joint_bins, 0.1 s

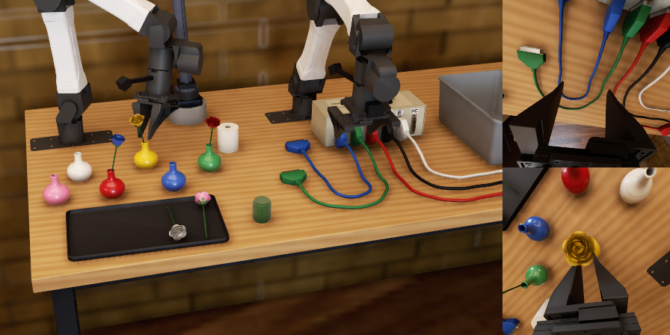R joints 66 -5 124 65 109 -77, 236 -142 881, 26 -19 -95, -60 -80 -1, 22. L joints 1 29 73 83 90 2, 398 296 907, -6 0 -100, -2 100 0, 75. Camera 1828 -329 1647, -85 23 -47, 26 96 0

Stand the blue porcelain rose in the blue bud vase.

133 129 124 133 128 135 74 128 128 128 128 128 128 255
